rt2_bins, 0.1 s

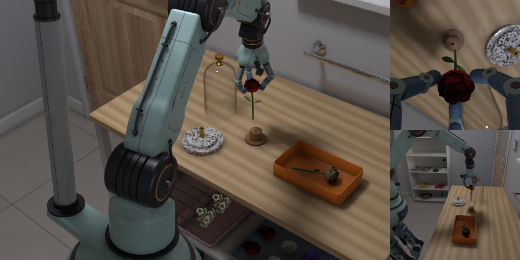R 559 146 208, 10 7 -99, -34 94 3, 44, tips 0 -29 146, 27 15 146, -25 15 146. Base. Camera -596 -704 1134, 58 55 -61, 66 -75 -5

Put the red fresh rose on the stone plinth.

0 122 134 132 128 127 141 203 128 128 128 128 128 128 128 128 128 128 128 128
